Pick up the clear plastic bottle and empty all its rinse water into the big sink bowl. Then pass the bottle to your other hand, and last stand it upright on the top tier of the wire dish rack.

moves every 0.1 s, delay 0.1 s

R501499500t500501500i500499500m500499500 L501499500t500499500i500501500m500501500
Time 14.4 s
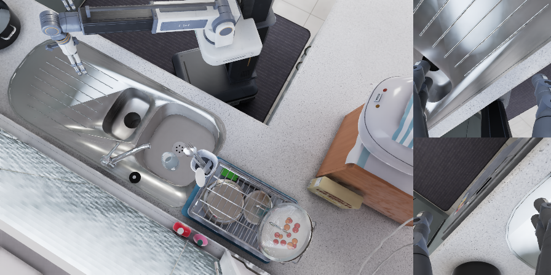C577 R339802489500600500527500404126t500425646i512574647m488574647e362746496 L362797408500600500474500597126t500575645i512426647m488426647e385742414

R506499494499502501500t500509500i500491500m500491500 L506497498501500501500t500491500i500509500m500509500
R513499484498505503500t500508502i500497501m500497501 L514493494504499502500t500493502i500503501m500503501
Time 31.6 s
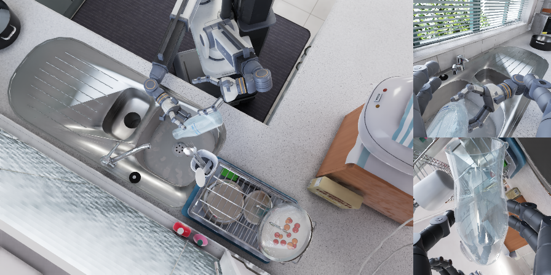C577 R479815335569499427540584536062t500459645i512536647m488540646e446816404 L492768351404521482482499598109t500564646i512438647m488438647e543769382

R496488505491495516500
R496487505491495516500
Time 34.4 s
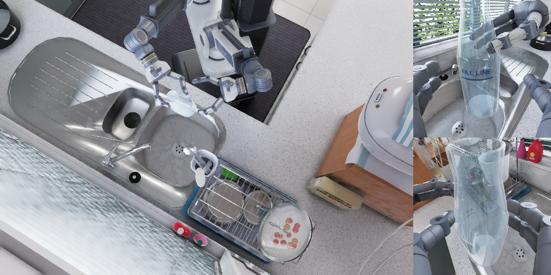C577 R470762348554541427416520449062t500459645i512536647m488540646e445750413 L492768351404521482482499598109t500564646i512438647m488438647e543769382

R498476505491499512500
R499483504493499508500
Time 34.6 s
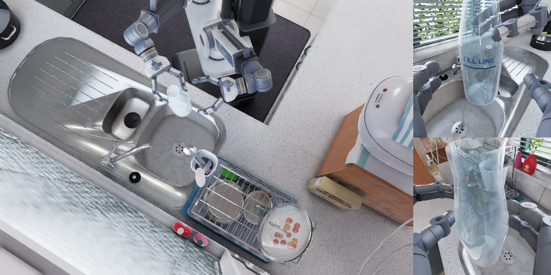C577 R470757349551541425416507447062t500459645i512536647m488540646e446745415 L492768352404521482482499598109t500564646i512438647m488438647e543769382

R500491503496500504500
hold
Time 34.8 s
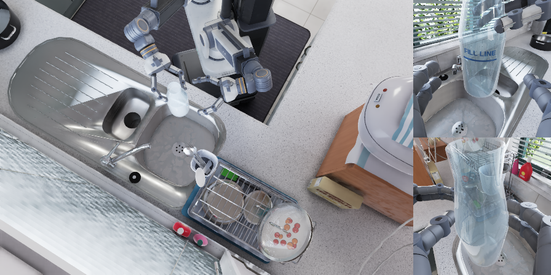C577 R470754350549541423416500446062t500459645i512536647m488540646e447742417 L492768352404521482482499598109t500564646i512438647m488438647e543769382

hold
hold
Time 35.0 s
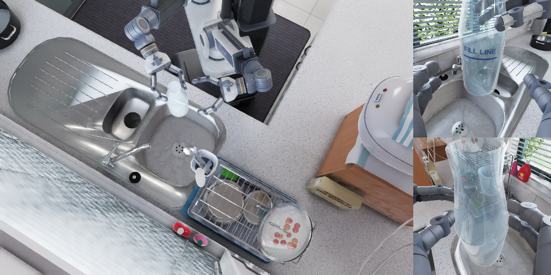C577 R470754350549541423415500447062t500459645i512536647m488540646e448742417 L492768352404521482482499598109t500564646i512438647m488438647e543769382

hold
hold
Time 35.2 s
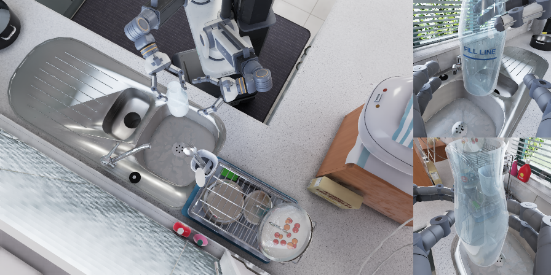C577 R470754350549541423415500447062t500459645i512536647m488540646e448742417 L492768352404521482482499598109t500564646i512438647m488438647e543769382

R500500501
hold
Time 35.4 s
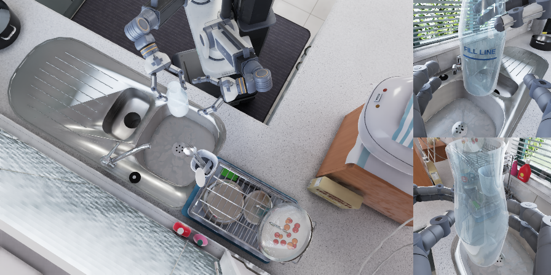C577 R470754350549541423415500447062t500459645i512536647m488540646e448742417 L492768352404521482482499598109t500564646i512438647m488438647e543769382

hold
hold
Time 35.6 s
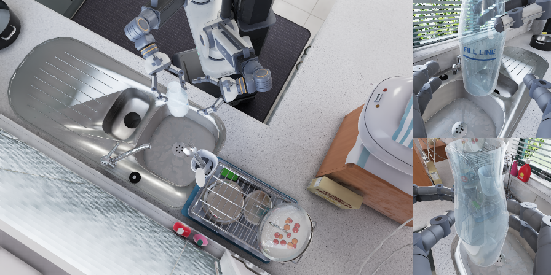C577 R470754350549541423415500447062t500459645i512536647m488540646e448742417 L492768352404521482482499598109t500564646i512438647m488438647e543769382

Rt500520497i500484497m500484498 L493501500t500498500
Rt500517497i500486497m500486498 L485504498t500494501i500503501m500503501
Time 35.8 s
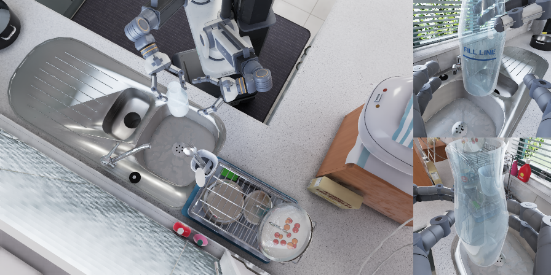C577 R470754350549541423415500447062t500459645i512536647m488540646e448742417 L492768351404521482482499598109t500564646i512438647m488438647e543769382

Rt500515498i500487498m500488499 L476506496499500500500t500496500i500502500m500502500
Rt500514498i500488498m500489499 L471508494t500499500i500501500m500501500
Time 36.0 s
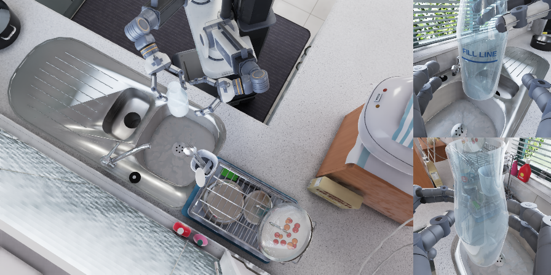C577 R470754350549541423415500447063t500458645i512536647m488540647e448742417 L488769351404521482482500598104t500560646i512439647m488439647e541770382

Rt500513499i500489499m500490499 L468508494t500497500i500502500m500502500
Rt500512499i500490499 L469508494t500492501i500505501m500505501
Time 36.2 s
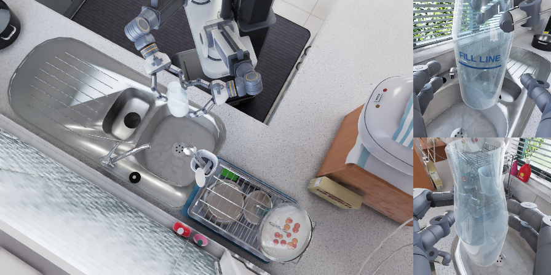C577 R470754350549541423415500447063t500458645i512536647m488540647e448742417 L482771349404521482482500598103t500560646i512439647m488439647e536771381

Rm500491499 L475506495t500502500i500499500m500499500
Rt500512499i500491499 L482504497t500499500i500501500m500501500
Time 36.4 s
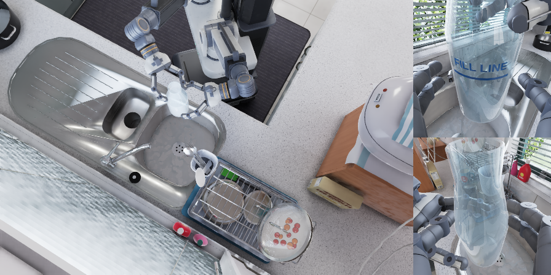C577 R470754350549541423415500447063t500458646i512537647m488540647e448742417 L475773348404521482482500598096t500555646i512442648m488442648e531773380

Rt500511499 L491502499t500504499i500500499m500500499
Rm500492499 Lt500499500i500500499m500500499
